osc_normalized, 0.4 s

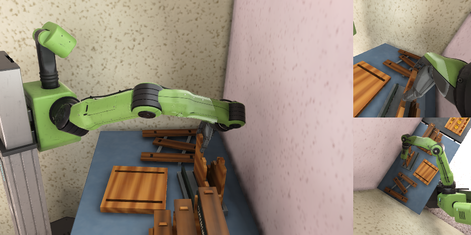R 447 -427 199, -23 24 -94, 48 87 11, 51, tips 15 0 125, 15 87 126, 6 44 63, -10 43 56. Base. Camera -263 -1188 800, 55 71 -44, 80 -60 4

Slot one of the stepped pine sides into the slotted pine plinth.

[-0.002, 0.001, 0.265, 0.000, 0.000, 0.000, 0.26, 0.000, 0.000, 0.000, 0.000, 0.000, 0.000, 0.000, 0.000, 0.000, 0.000, 0.000, 0.000, 0.000, 0.000, 0.000]
